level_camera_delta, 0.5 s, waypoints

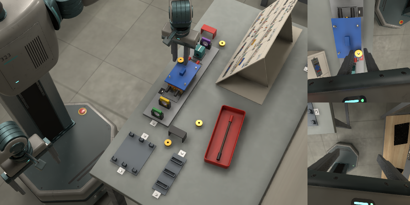R -419 1174 456, 0 100 0, -69 0 -72, 128. L 38 1246 940, 0 100 0, -90 0 43, 33. Base. Camera 2198, -4 86 52, 100 5 0

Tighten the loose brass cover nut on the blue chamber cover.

R500500500500500500500 L501500501500636500479 B500500500
